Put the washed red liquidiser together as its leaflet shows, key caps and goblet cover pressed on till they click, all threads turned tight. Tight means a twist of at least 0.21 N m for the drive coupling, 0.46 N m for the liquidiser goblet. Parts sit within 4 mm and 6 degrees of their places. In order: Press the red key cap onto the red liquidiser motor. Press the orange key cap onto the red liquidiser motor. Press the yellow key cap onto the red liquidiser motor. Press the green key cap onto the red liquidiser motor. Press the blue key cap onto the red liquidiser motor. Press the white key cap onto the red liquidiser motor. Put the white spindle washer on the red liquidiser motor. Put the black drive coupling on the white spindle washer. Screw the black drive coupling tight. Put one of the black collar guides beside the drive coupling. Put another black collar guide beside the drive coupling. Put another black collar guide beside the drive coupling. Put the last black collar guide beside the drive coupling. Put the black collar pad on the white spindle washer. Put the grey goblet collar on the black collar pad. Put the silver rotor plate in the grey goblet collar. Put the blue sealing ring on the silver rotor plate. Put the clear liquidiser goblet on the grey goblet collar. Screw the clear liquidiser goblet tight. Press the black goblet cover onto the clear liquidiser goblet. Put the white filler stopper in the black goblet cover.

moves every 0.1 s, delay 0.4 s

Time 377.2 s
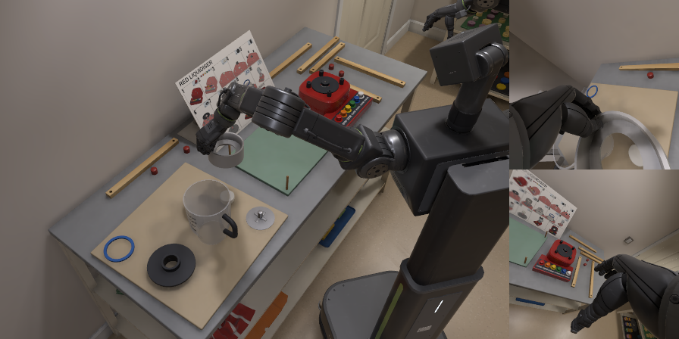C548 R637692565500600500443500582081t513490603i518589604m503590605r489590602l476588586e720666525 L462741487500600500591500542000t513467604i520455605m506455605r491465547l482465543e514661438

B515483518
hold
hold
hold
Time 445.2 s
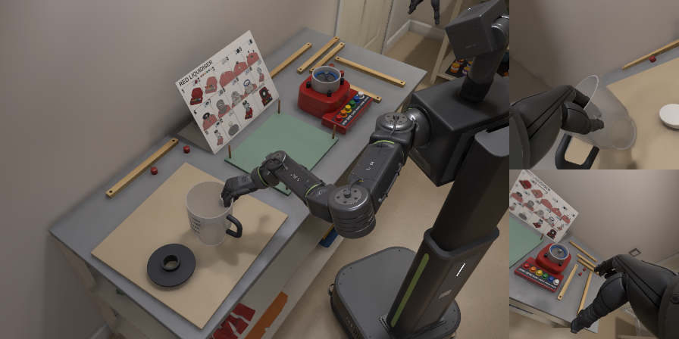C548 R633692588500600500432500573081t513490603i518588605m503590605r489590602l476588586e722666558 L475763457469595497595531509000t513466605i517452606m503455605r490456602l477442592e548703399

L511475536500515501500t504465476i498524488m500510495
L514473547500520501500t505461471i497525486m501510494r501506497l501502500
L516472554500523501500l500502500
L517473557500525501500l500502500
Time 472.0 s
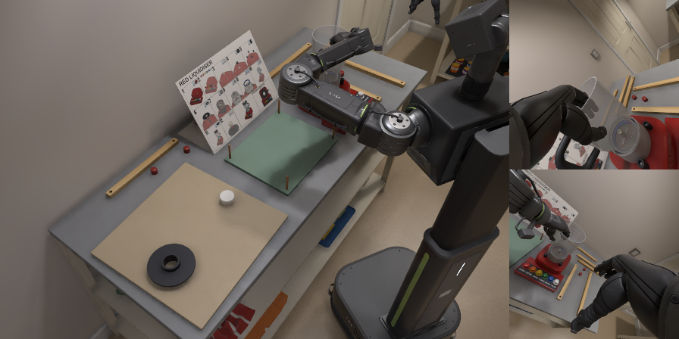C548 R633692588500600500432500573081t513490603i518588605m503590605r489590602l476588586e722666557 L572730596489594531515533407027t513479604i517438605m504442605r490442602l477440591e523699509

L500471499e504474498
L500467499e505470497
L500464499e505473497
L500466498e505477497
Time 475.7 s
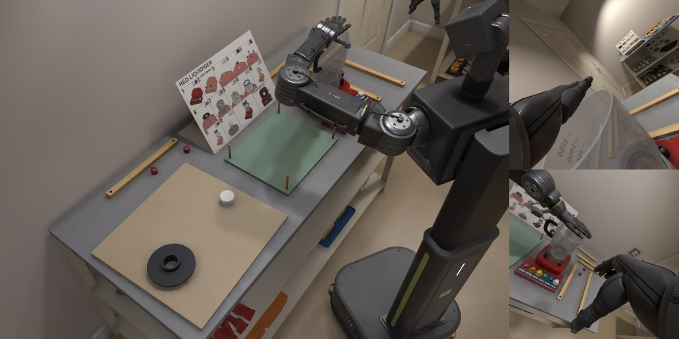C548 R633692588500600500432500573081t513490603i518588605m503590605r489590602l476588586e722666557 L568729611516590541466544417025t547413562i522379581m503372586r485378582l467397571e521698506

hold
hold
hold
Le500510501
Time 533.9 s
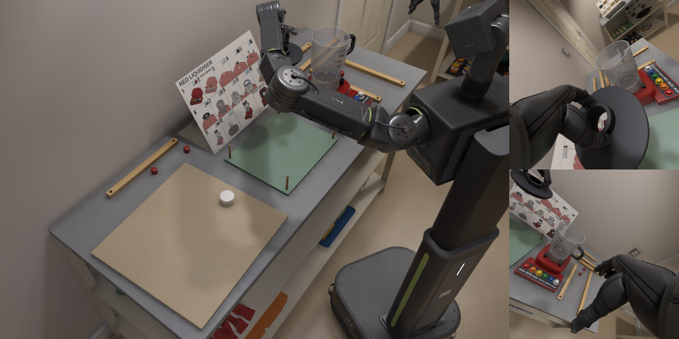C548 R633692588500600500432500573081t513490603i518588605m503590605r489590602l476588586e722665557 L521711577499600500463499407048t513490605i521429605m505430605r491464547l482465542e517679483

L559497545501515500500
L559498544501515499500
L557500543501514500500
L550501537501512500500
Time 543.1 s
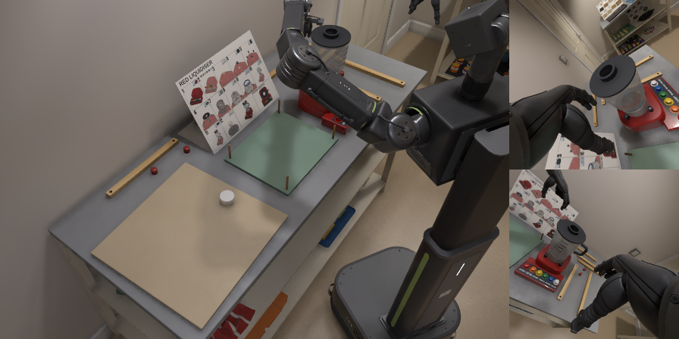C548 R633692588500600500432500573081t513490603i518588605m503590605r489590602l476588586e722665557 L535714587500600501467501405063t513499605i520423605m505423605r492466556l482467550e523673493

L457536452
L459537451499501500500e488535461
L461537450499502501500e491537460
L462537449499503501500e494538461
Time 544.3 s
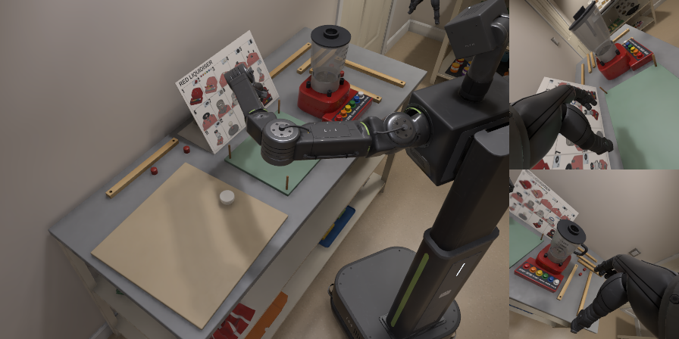C548 R633692588500600500432500573081t513490603i518588605m503590605r489590602l476588586e722666557 L492749538500600500462500408063t513499605i520423605m505423605r492466556l482467550e511703450

L477538442499506501500
L478538441499507501500
L480537441499507500500
L481536441500507500500e503501491
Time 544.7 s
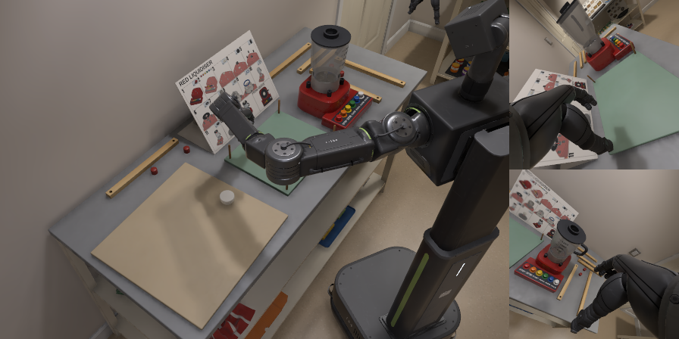C548 R633692588500600500432500573081t513490603i518588605m503590605r489590602l476588586e722666557 L484760523500600501456501410063t513499605i520423605m505423605r492466556l482467550e512708442

L482536441499506500500
L483533447500506501500
L486529456499505501500
L491523469
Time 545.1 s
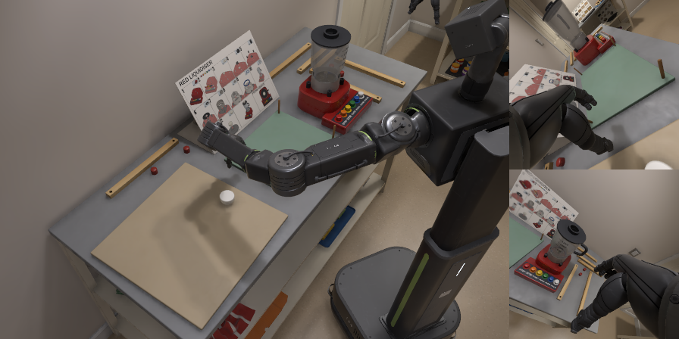C548 R633692588500600500432500573081t513490603i518588605m503590605r489590602l476588586e722666557 L477772504500600501450501414063t513499605i520423605m505423605r492466556l482467550e515712436

L495520482
L499515492
L500509497500501500500
hold
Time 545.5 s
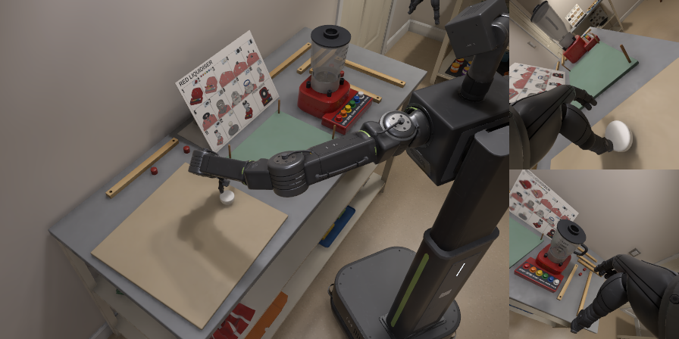C548 R633692588500600500432500573081t513490603i518588605m503590605r489590602l476588586e722665557 L471783488500600501444501417063t513499605i520423605m505423605r492466556l482467550e515712435

hold
L502499500
hold
hold
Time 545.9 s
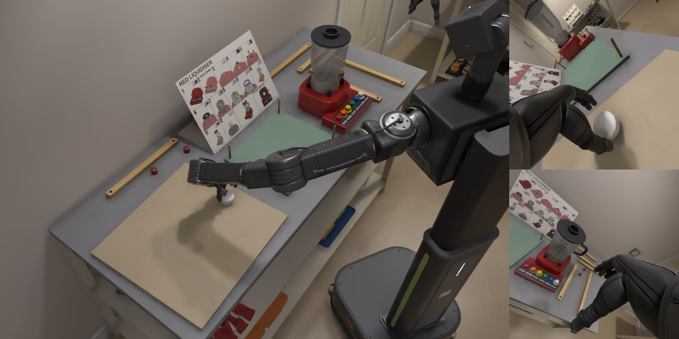C548 R633692588500600500432500573081t513490603i518588605m503590605r489590602l476588586e722665557 L470788484500600500444500417063t513499605i520423605m505423605r492466556l482467550e514712438

L501504501t500501500i500498500m500498500
L500510501
L500515501
L500516500t500501500
L501511500
hold
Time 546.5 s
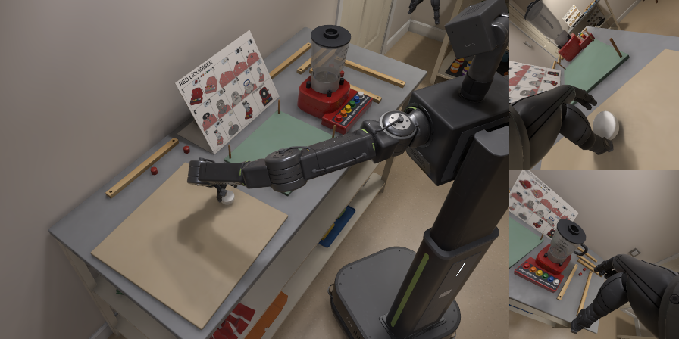C548 R633692588500600500432500573081t513490603i518588605m503590605r489590602l476588586e722665557 L470789485500600501443501418064t512499605i520422605m505422605r492466556l482467550e513712440

hold
hold
hold
hold
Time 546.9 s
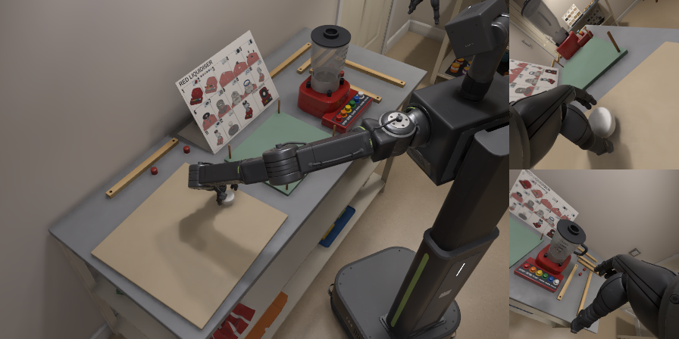C548 R633692588500600500432500573081t513490603i518588605m503590605r489590602l476588586e722665557 L470793485500600500443501418066t512500605i520421605m505421605r492466556l482467550e512712443

hold
hold
L503499501
hold
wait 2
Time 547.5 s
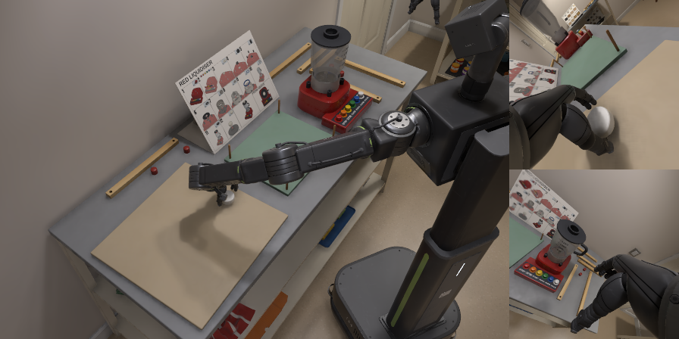C548 R633692588500600500432500573081t513490603i518588605m503590605r489590602l476588586e722665557 L470794485500600500443500418066t512500605i520421605m505421605r492466556l482467550e512712444

hold
Lt500495500i500505500m500505500
Lt500490500i500510500m500511500
Lt500488500i500511500m500512500
Lt500499500i500499500m500501500
Lt500495500i500502500m500502500r500500499
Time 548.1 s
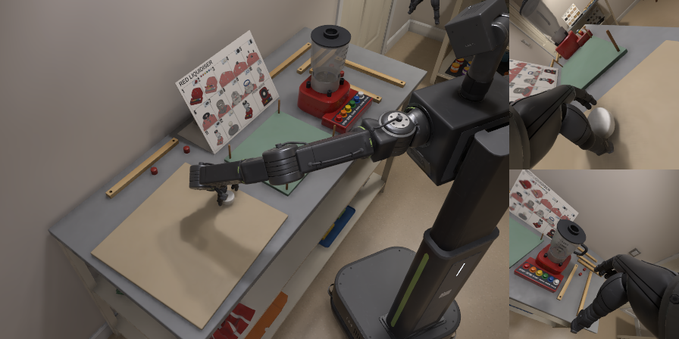C548 R633692588500600500432500573081t513490603i518588605m503590605r489590602l476588586e722665557 L470794485500600500443500418066t512500605i520421605m505421605r492466556l482467550e512712443

Lt500501500i500504500m500504500r500499500
Lt500501500i500504500m500505500r500500501
Lt500503500i500504500m500499500r500500501
Lt500494500i500501500m500499500r500500499
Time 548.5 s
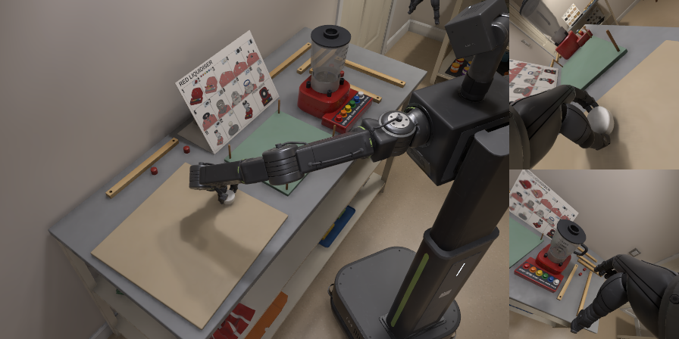C548 R633692588500600500432500573081t513490603i518588605m503590605r489590602l476588586e722665557 L470794485500600500443500418047t512491605i520431606m505431605r492466556l482467550e512712443

Lt501489499i500503499m500503499r500500497l500500498
Lt501486498i500504499m500506499
Lt501489499i499506499r500500497l501500498
L501495500t500488499i499508499m500507499l501500498
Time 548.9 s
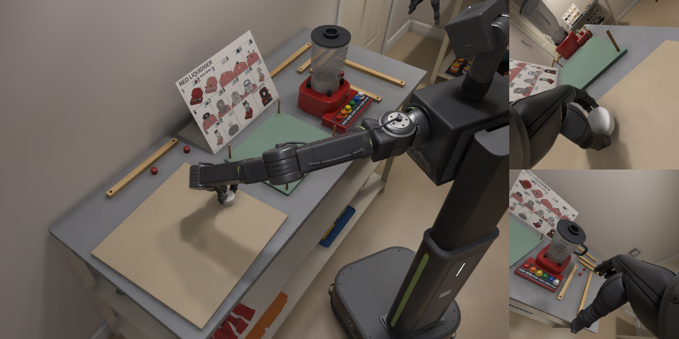C548 R633692588500600500432500573081t513490603i518588605m503590605r489590602l476588586e722665557 L470794485500600500443500418047t512492605i520433606m505433605r492466556l482467550e512712443

L501488500r500500498
L502481502r500500498l500500498
L504478506r500500498l500500498
L508476515
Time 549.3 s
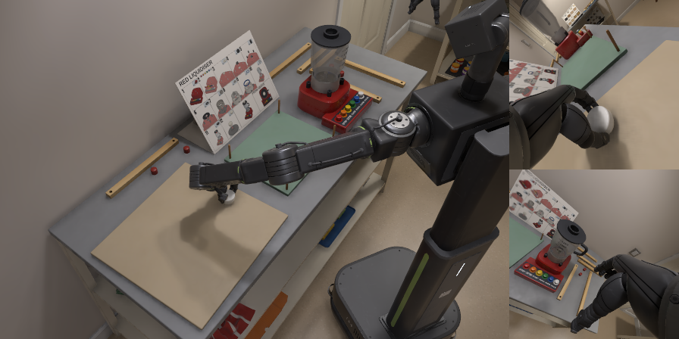C548 R633692588500600500432500573081t513490603i518588605m503590605r489590602l476588586e722665557 L470794485500600500443500418043t513488604i520433605m505433605r492466553l483467548e512712443

L511472528t501487498r500500498l500500498
L515467541
L518462550
L520460554r500499499l500499499
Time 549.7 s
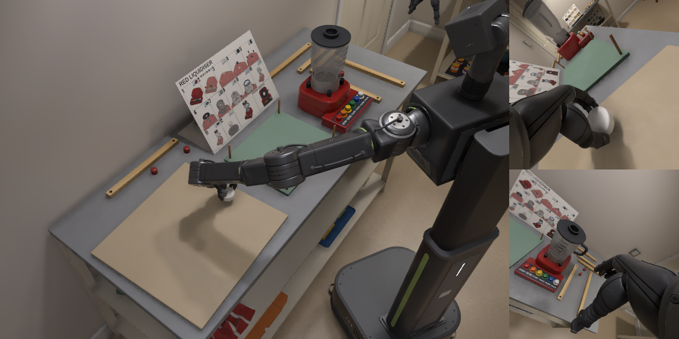C548 R633692588500600500432500573081t513490603i518588605m503590605r489590602l476588586e722665557 L470790486500600500443500418042t512489605i520434605m505434605r492466551l482467546e513712440

L522459556
L523459557
L524459557
L526459556500501500500r499499499l500499500
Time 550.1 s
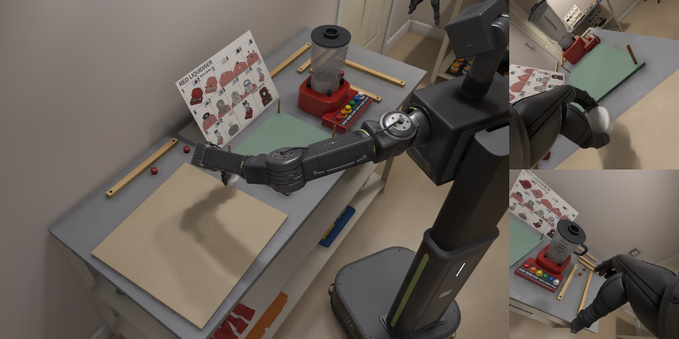C548 R633692588500600500432500573081t513490603i518588605m503590605r489590602l476588586e722665557 L474780497500600500443500418042t512489604i520434605m505434605r492466549l482467544e514711438

L528459555
L530459554
L531459553
L532459552
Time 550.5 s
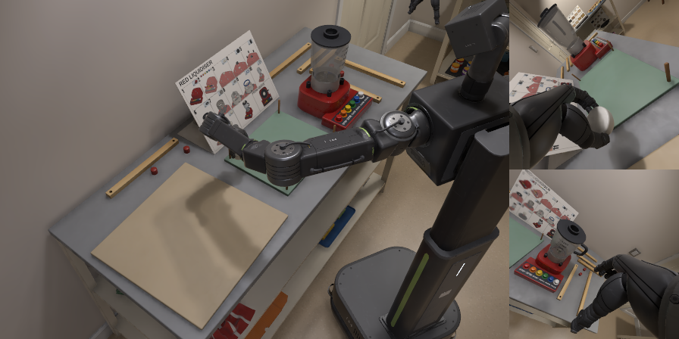C548 R633692588500600500432500573081t513490603i518588605m503590605r489590602l476588586e722665557 L482766518500600500443500418042t512489604i520434605m505434605r492466548l482466543e512708445

L534460552501500500500
L536460550
L538460550
L539460548
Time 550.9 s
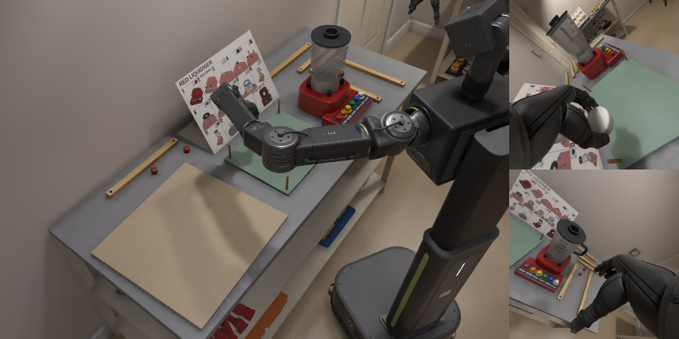C548 R633692588500600500432500573081t513490603i518588605m503590605r489590602l476588586e722665557 L491753535500600499442499418042t512489604i520434605m505434605r491465547l482465543e510704454

L541460547
L542460546
L543460545e509474540
L544461544
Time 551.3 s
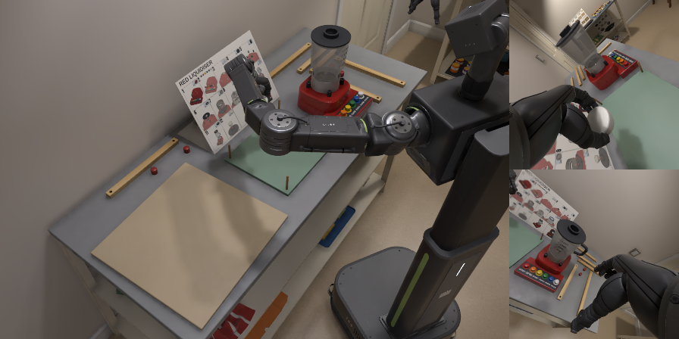C548 R633692588500600500432500573081t513490603i518588605m503590605r489590602l476588586e722665557 L500742550500600500443500418042t512489604i520434605m505434605r491465547l482465543e509700462

L546461543
L547463543
L549466543501499500500
L550469544
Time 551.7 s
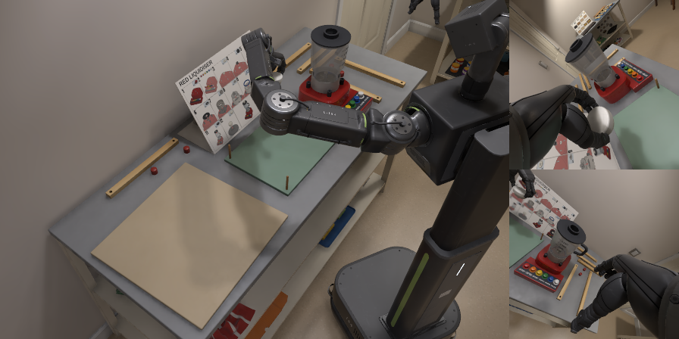C548 R633692588500600500432500573081t513490603i518588605m503590605r489590602l476588586e722665557 L513730565500600500442500418042t512489604i520434605m505434605r491465547l482465543e511693475

L551473545
L552477546
L553481546
L554485546
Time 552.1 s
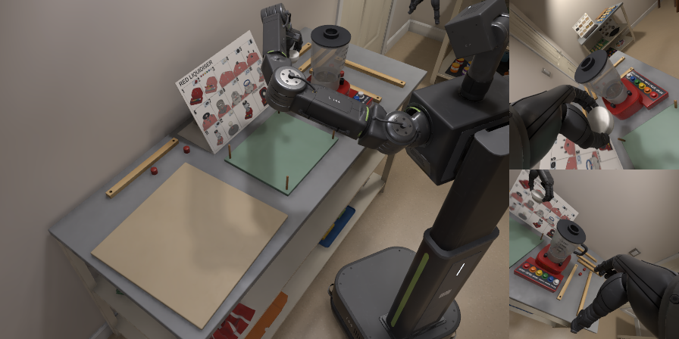C548 R633692588500600500432500573081t513490603i518588605m503590605r489590602l476588586e722665557 L530717581500600500443500418042t512489604i520434605m505434605r491465547l482465543e518683492

L553487545
L548490541
L540494534
L528499524
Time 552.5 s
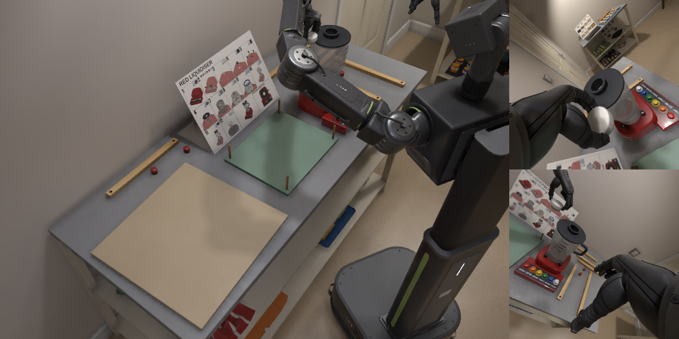C548 R633692588500600500432500573081t513490603i518588605m503590605r489590602l476588586e722665557 L547709596500600500443500418042t512489604i520434605m505434605r491465547l482465543e528678507

L516507513
L507510504
hold
L499504498
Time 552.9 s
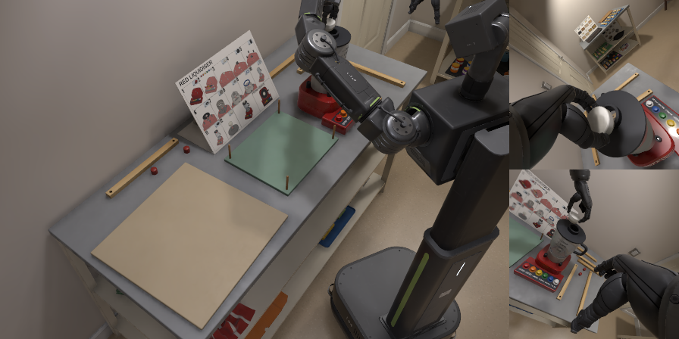C548 R633692588500600500432500573081t513490603i518588605m503590605r489590602l476588586e722665557 L560706608500600500443500418042t512489604i520434605m505434605r491465547l482465543e538677517

hold
hold
hold
hold
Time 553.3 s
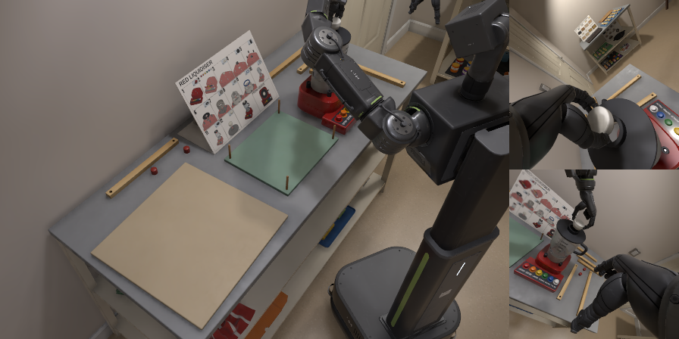C548 R633692588500600500432500573081t513490603i518588605m503590605r489590602l476588586e722665557 L565709611500600500443500418042t512489604i520434605m505434605r491465547l482465543e541678521

hold
hold
L499500497
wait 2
L499499498
hold
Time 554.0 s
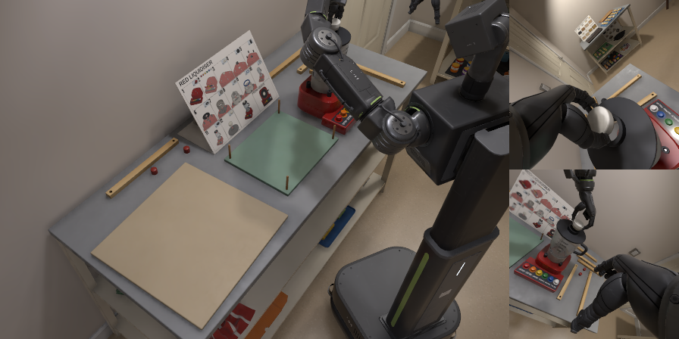C548 R633692588500600500432500573081t513490603i518588605m503590605r489590602l476588586e722665557 L564709611500600500443500418042t512489604i520434605m505434605r491465547l482465543e541678521

hold
L499503497
L498507496
L497510496
L498511497
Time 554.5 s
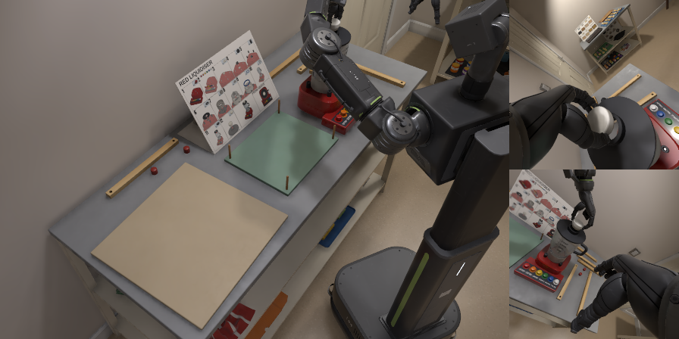C548 R633692588500600500432500573081t513490603i518588605m503590605r489590602l476588586e722665557 L564709611500600500443500418042t512489604i520434605m505434605r491465547l482465543e540678520

L499512498
L500511498
L500508498
hold
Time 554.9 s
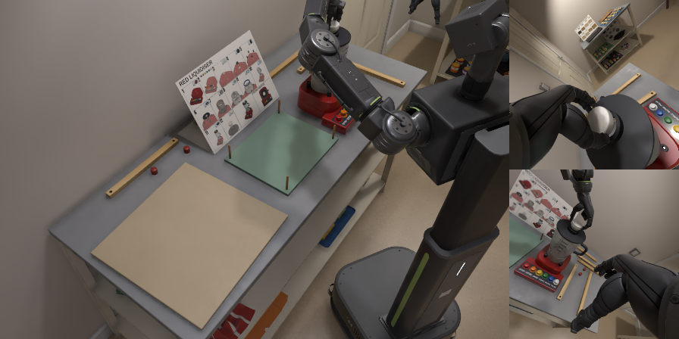C548 R633692588500600500432500573081t513490603i518588605m503590605r489590602l476588586e722665557 L563711611500600501443500418042t512489604i520434605m505434605r491465547l482465543e539679520

hold
hold
Lt501491499i499505500m500505499r500499499
Lt500497500i500502500m500502500r500499500
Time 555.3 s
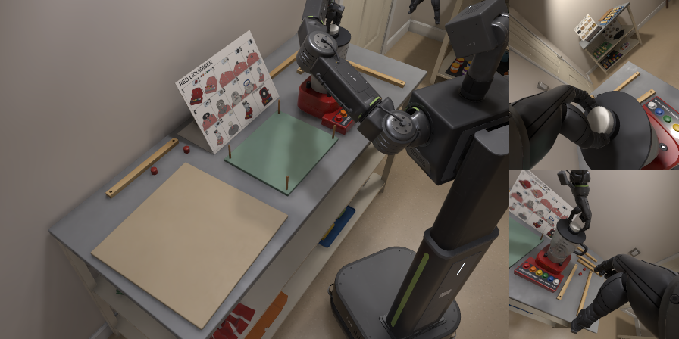C548 R633692588500600500432500573081t513490603i518588605m503590605r489590602l476588586e722665557 L563715610500600500443500418042t512489604i520434605m505434605r491465547l482465543e538681519

Lt500501500i500499500m500499500r500501500
Lt500501500i500499500r500501500
Lt500502500i500498500m500498500
Lt500502500i500498500m500497500
Lt500505500i500494500m500494500r500500501l500500501
Lt500510500i500489500m500489500r500502502l500501503
Lt500514500i500485500m500486500r500501505
Lt500515499i500487500m500484500l501502503
Lr500500503l501501503
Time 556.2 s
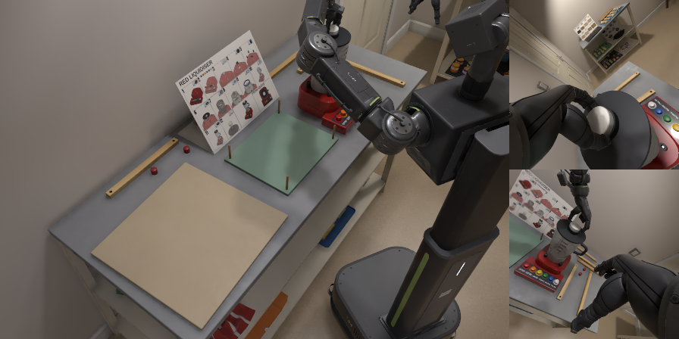C548 R633692588500600500432500573081t513490603i518588605m503590605r489590602l476588586e722665557 L563715610500600500443500418049t512492605i520431605m505430605r491465547l482465543e538681519

Li500495499r500500502
Lr500500502
Ll500500502
Lr500500502
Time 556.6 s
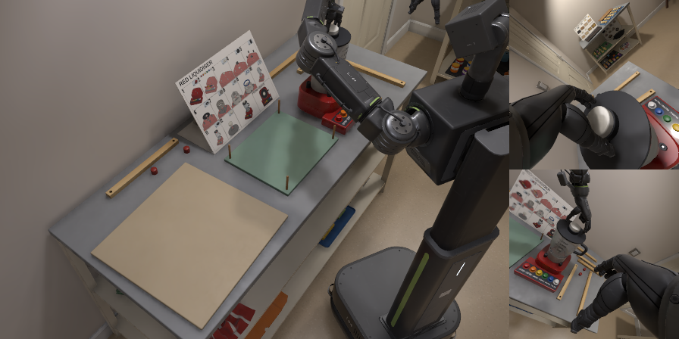C548 R633692588500600500432500573081t513490603i518588605m503590605r489590602l476588586e722665557 L563715610500600500443500418077t512506604i520415605m505416605r491466552l482466546e538681519

hold
hold
hold
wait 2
L500498499
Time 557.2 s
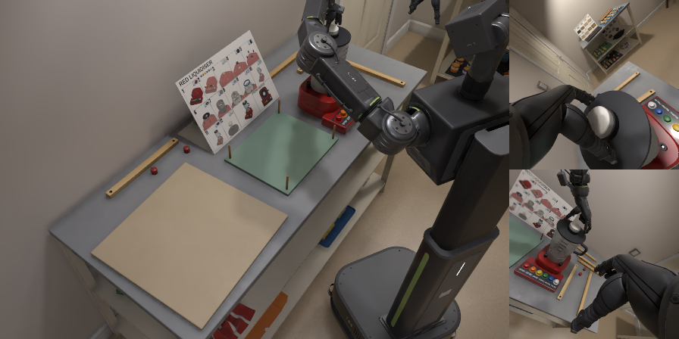C548 R633692588500600500432500573081t513490603i518588605m503590605r489590602l476588586e722665557 L563715610500600500443500418080t512510603i520411604m505410605r491467555l482467550e538681519

L500492499
L500486498
L502482495500499500500
L503483490
L506484478500498500500
L508484465500497500500
L509484451500498500500e476480460
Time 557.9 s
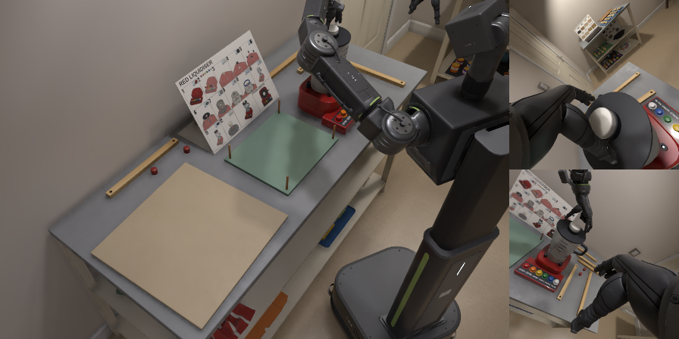C548 R633692588500600500432500573081t513490603i518588605m503590605r489590602l476588586e722665557 L563713610500600500443500418080t512510603i520411604m505410605r491467555l482467550e538680519

L509484441500500500500e474481454
L509486437
L508489440499503499500
L506493452
